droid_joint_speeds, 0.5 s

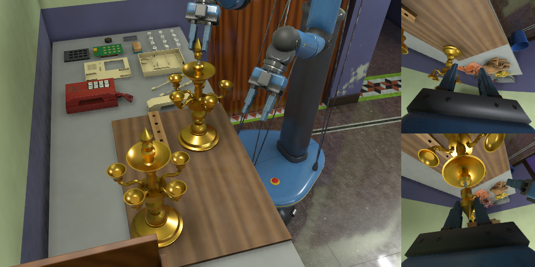R joints -41 30 99 6 -89 -7, 540 211 384, 42 50 -76, -77 64 0, 30. L joints 30 -5 125 0 -79 0, 467 439 269, 57 33 -75, -50 87 0, 48. Torso joints 793. Base. Camera 978 1153 955, -32 -68 -66, -90 43 0

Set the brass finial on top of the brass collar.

[0.00, -0.03, -0.02, 0.00, 0.06, -0.01, 1.00, 0.00, 0.00, 0.00, 0.00, 0.00, 0.00, 0.49, 0.000, 0.000, 0.000, 0.000]
